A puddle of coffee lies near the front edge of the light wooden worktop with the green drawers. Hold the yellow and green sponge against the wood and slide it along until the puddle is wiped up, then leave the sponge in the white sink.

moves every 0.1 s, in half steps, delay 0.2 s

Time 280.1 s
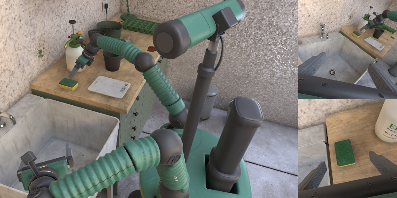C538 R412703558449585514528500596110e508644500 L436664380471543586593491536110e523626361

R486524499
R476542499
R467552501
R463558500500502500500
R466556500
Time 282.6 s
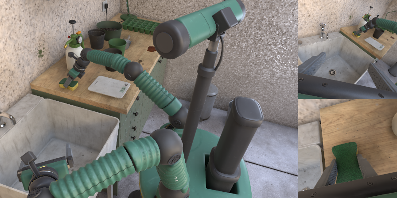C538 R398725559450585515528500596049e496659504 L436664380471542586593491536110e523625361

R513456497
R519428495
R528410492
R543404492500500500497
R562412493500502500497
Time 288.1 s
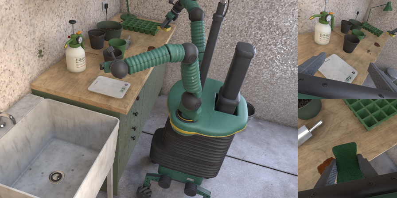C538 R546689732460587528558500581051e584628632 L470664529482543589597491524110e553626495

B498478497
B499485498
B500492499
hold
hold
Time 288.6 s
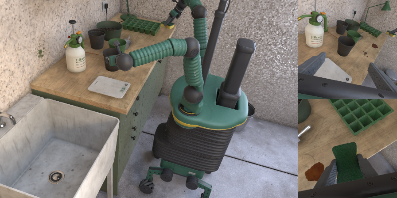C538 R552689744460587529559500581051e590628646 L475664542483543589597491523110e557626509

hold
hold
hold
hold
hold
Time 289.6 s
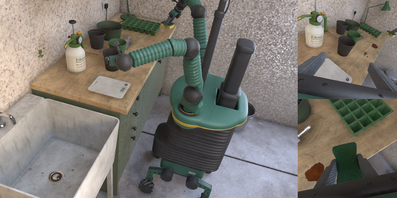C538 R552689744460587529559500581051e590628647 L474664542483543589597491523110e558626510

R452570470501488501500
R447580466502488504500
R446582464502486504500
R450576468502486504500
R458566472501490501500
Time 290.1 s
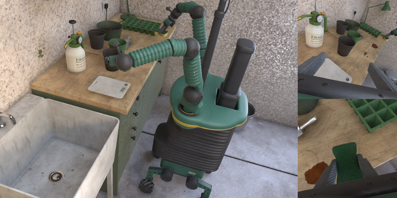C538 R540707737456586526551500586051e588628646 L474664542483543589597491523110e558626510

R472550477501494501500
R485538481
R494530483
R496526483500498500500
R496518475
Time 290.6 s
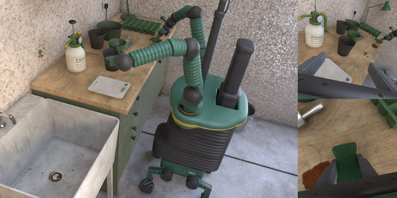C538 R531723731453585524545500589051e585630648 L474664542483543589597491523110e558626510

R491508465
R489504455
R488502451
R486500450
R488500451
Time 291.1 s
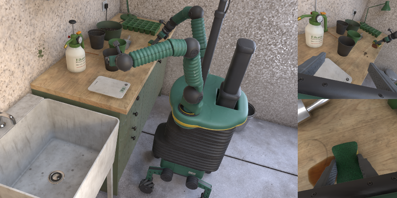C538 R529726723453585524544499590051e586629645 L474664541483543589597491523110e558626510

R489500452
R488500454
R486500452
R488500451
R488500451
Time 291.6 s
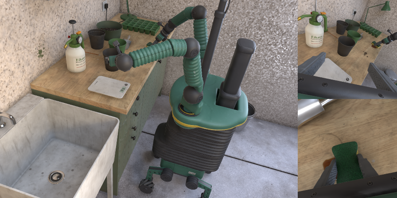C538 R526726712453585524544499590051e589626638 L474664541483543589597491523110e558626510

R486500452
R486500452
R488500454
R489500452
R489500452
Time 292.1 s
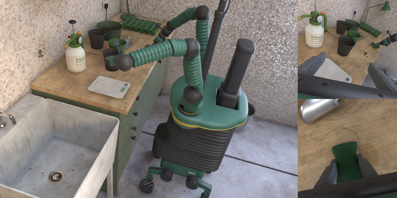C538 R522726700453585524544499590051e592624632 L474664541483543589597491523110e558626510

R488500451
R488498454
R490482458
R490464464
R493442469
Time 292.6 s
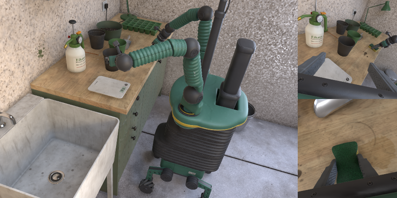C538 R519726688453585524544499590051e596623627 L474664541483543589597491523110e558626510

R497430470499496499500
R499430459498484496500
R497434446498474493500
R498440436497468492500
R500446432495466490500
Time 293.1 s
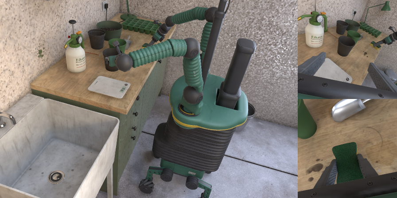C538 R517711678453586520537499593051e606621621 L474664541483542589597491523110e558626510

R501450433495466490500
R500454438497466492500
R501462452498472493500
R501474466498482496500
R502486483499490499500
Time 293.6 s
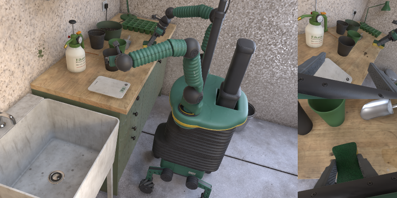C538 R517697661457590504509499600051e612622619 L474664541483542589597491523110e558626510

R500494494499496499500
hold
R501498501
hold
hold
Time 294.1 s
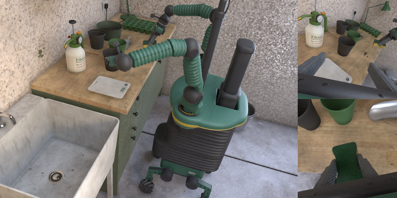C538 R517695658459591501502500600051e612622619 L474664541483542589597491523110e558626510

hold
R503498503
hold
hold
hold
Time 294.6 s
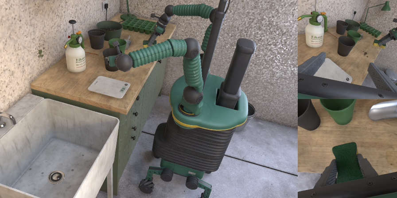C538 R517695659458591501502500600051e612622619 L474664541483542589597491523110e558626510

B500501500
B501506501
B502513502
B502520504
B503527505
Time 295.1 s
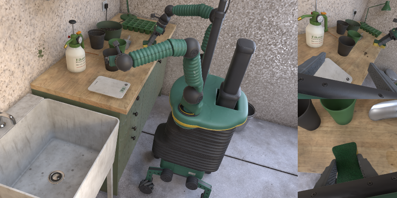C538 R516695658458591501502500600051e611622618 L474664541483543589597491523110e557626509

B504534506
B504539507
B504544508
R503496497 B505549509
B506554510
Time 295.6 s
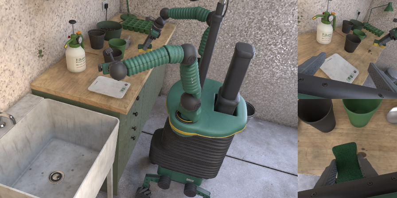C538 R507695638458591500500500600051e604622603 L467664520481543588596491525110e552626493

B507558511
B507562511
B507565512
B507567512
B507569513
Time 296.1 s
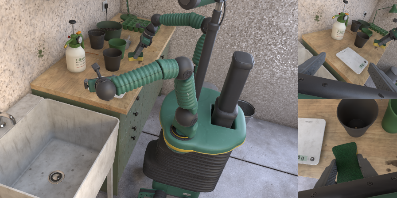C538 R493695605459591498496500600051e592622574 L458664485477543588595491529110e544626462

B507570513
B508571513
B508570513
B507569513
B507568512
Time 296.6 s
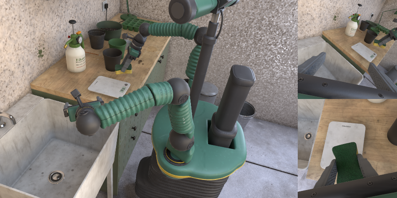C538 R477695562459591496491500600051e577622537 L448664441473543586594491534110e535626424

B507566512
B507563511
B506559511
B506555510
B506550509
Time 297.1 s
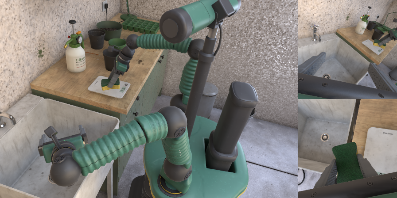C538 R463695521459591495486500599051e565622501 L440664399469542585592491538110e528626385

B505545508
B504540508
B504534507
B503528505
B502522504
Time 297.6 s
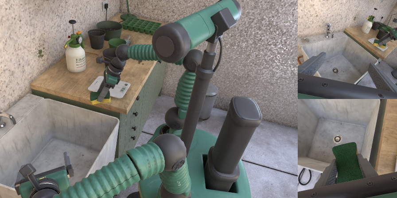C538 R455695493459591493483500599051e557622474 L436664369466542584591491541110e524625358

B502515503
B501508501
hold
hold
hold
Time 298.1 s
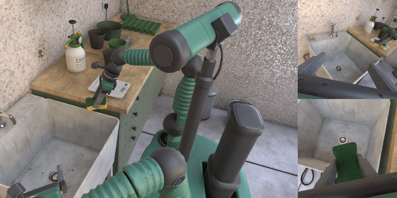C538 R453695483459591493482500598051e554622464 L435665359465542584590491542110e523625347

hold
hold
R486510498
R467526499500500503500 L503496500
R443544499499500506500
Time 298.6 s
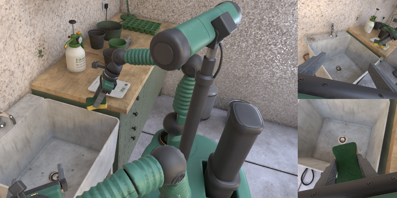C538 R453695483459591493482500598051e554622464 L435664360465542584590491542110e523626346

R428556500499500508500
R420564499499500508500
R417566498499500508500
R414568498499500508500
R417570498499500508500
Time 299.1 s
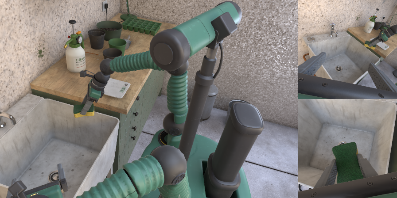C538 R435710483456589491482500598051e538622465 L435664360465542584590491542110e523626346

R421574500499500508500
R428580500500500507500
R437588499500500507500
R447592501500500507500
R457596502
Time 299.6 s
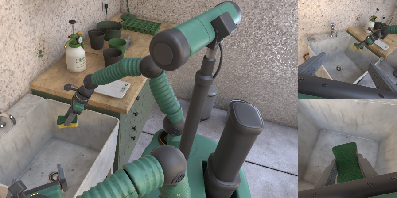C538 R414730482452587491481500598051e514630468 L435664360465543584590491542110e523625347

R467600502499500506500
R477604502
R485606503
R491608504
R495608504
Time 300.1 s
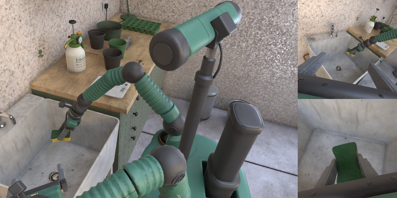C538 R404758482449585490481500598051e496643477 L435664360465542584590491542110e523625347

R495606504
R495606504
R495606504
R495606504
R495598504
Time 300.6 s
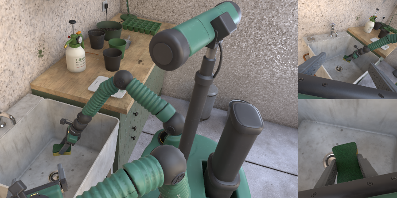C538 R402787483449585490481500598051e486664492 L435664360465543584590491542110e523625347

R495586504
R497564502
R500544500
R501532502
R503524500
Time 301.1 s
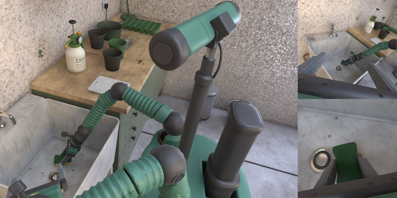C538 R401810483449585490481500598051e481687500 L435664360465543584590491542110e523625347

R502512499
R500502500
R501498502
hold
hold
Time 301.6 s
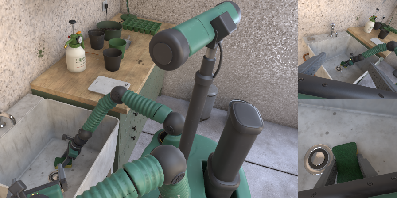C538 R401815483448585490481500598051e481693501 L435664360465543584590491542110e523625347

R502498499500500500540
R502498499500500500540
R501496502500500500540
R501496502500500500539
hold
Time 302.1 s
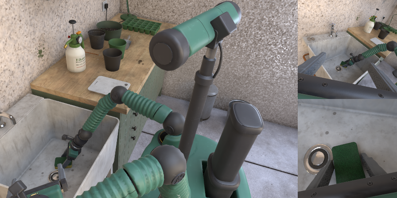C538 R401815483448585490481500598078e481694501 L435664360465542584590491542110e523625347

hold
hold
hold
R504486499
R506468498
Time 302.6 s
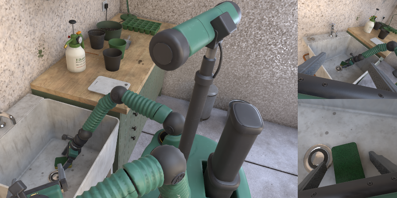C538 R401815483448585490481500598110e481693501 L435664360465542584590491542110e523625347

R506442498
R510418497
R512402496
R515394497
R518392494
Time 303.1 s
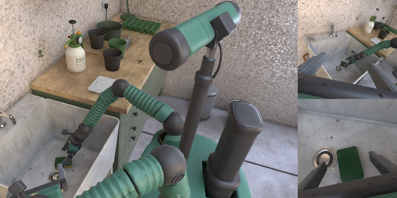C538 R402802483448585490481500598110e483683501 L435664360465542584590491542110e523625347

R521392495
R521392492500500497500
R526392491e535406425
R526392491e543416430
R527394493500500497500e546424430
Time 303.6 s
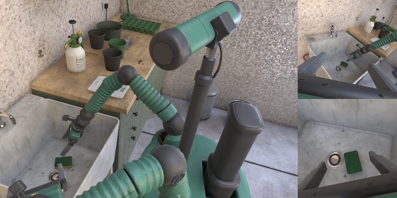C538 R406777482448585490481500598110e490657491 L435664360465542584590491542110e523625347

R527394493
R527394493500500497500
R527394493
R527392493500500497500
R527396493499500496500
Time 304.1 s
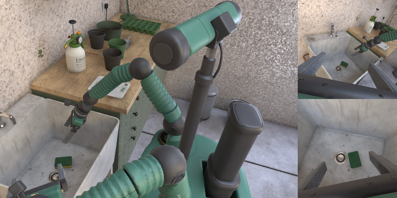C538 R414746480449586491481499598110e503637474 L435664360465542584590491542110e523625347

R525400494
R522414496
R518434497
R510460497
R504482499
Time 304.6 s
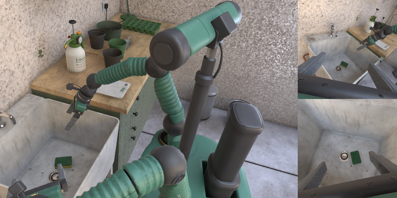C538 R420722478451586491482500598110e519627466 L435664360465542584590491542110e523625346

R501494502 L501498502
hold
hold
hold
hold
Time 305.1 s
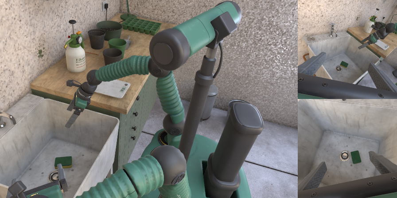C538 R420719478451587491482500598110e522626465 L435664360465542584590491542110e523625346

hold
hold
hold
hold
hold
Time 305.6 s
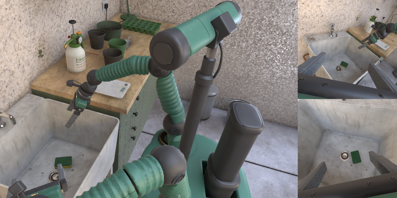C538 R420719478451587491481500598110e522626465 L435664360465542584590491542110e523625346

hold
hold
hold
hold
hold
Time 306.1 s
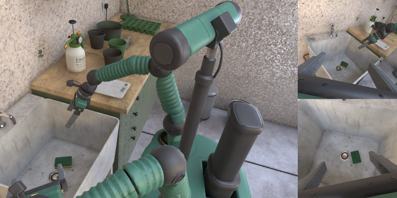C538 R420719478451587491481500598110e522626465 L435664360465542584590491542110e523625346

hold
hold
hold
hold
hold
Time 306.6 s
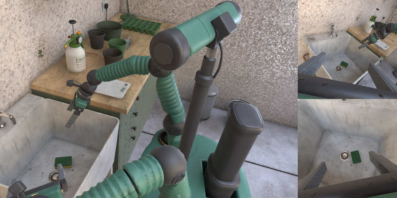C538 R420719478451587491481500598110e522626465 L435664360465542584590491542110e523625346

done
